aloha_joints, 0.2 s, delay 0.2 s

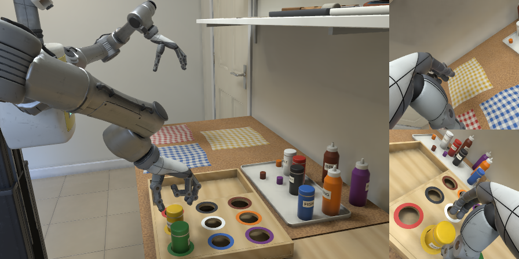R joints 29 108 -53 140 -137 37 -113, 384 -367 123, 1 0 -100, 99 14 1, 57, tips 13 14 134, 26 88 135, 7 88 135, -11 43 71. L joints 55 79 -19 120 -103 95 -131, 513 291 373, 0 0 -100, -100 0 0, 104, tips 9 10 133, 25 -112 135, 6 -113 135, -11 -113 131. Torso joints 731. Base. Camera 256 -1116 568, 23 92 -32, 97 -26 -4
[0.967, 1.373, -0.336, 2.100, -1.796, 1.659, -2.288, 1.00, 0.009, 0.010, 0.133, 0.025, -0.112, 0.135, 0.006, -0.113, 0.135, -0.011, -0.113, 0.131, 0.505, 1.882, -0.929, 2.440, -2.385, 0.647, -1.978, 0.55, 0.013, 0.014, 0.134, 0.026, 0.088, 0.135, 0.007, 0.088, 0.135, -0.011, 0.043, 0.071, 0.731, 0.000, 0.000, 0.000]

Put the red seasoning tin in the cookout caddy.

[0.968, 1.371, -0.337, 2.098, -1.797, 1.659, -2.289, 1.00, 0.009, 0.010, 0.133, 0.025, -0.112, 0.135, 0.006, -0.113, 0.135, -0.011, -0.113, 0.131, 0.597, 1.814, -0.866, 2.369, -2.172, 0.746, -2.127, 0.55, 0.013, 0.014, 0.134, 0.025, 0.087, 0.135, 0.007, 0.087, 0.135, -0.011, 0.044, 0.071, 0.731, 0.000, 0.000, 0.000]
